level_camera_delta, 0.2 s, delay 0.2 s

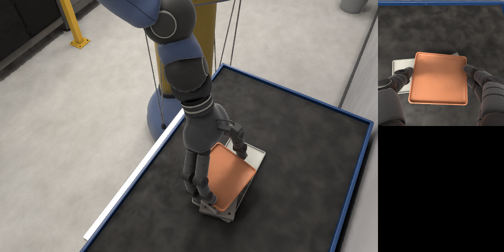R 70 632 322, 30 90 -31, -64 -5 -76, 119, tips 0 -75 177, 15 62 179, -15 72 178. Camera 697, -1 81 58, 100 1 0

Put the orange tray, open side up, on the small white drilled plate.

R502510498498500498485t500506501i500500499m500490501
